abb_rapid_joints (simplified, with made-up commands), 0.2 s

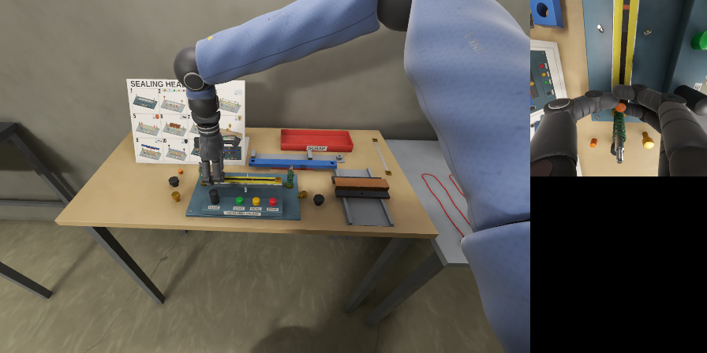R joints 111 9 -112 100 -68 17 8, 705 111 42, -1 0 -100, -99 13 1, 0, tips 0 -10 156, 15 1 156, -15 17 158. Torso joints 604. Base. Head -4 43. Camera 139 -8 574, 72 -5 -69, -7 -100 0
MoveAbsJ [110.5,8.6,-112.2,100.5,-67.7,16.6,8.4], v10, fine, tool0;
g_MoveTo 0.0;
Set_thumb [0.0,-10.4,156.5];
Set_index [15.2,0.6,155.5];
Set_middle [-15.2,17.3,158.3];
Set_torso [603.9];
Set_base [0.0,0.0,0.0];
Set_head [-4.0,43.4];

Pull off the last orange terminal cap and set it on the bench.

MoveAbsJ [110.8,8.6,-112.0,100.7,-68.0,16.8,8.5], v20, fine, tool0;
Set_thumb [0.0,3.4,148.2];
Set_index [15.2,-4.6,152.4];
Set_middle [-15.2,1.3,151.7];
